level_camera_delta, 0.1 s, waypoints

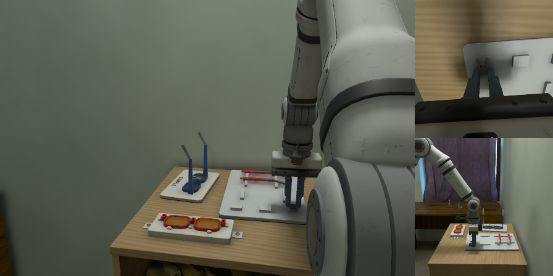R 207 377 760, 0 100 0, -99 0 15, 14. Base. Camera 1310, 0 27 96, 100 0 0

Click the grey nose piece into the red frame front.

R500500500500500501486 B499500499
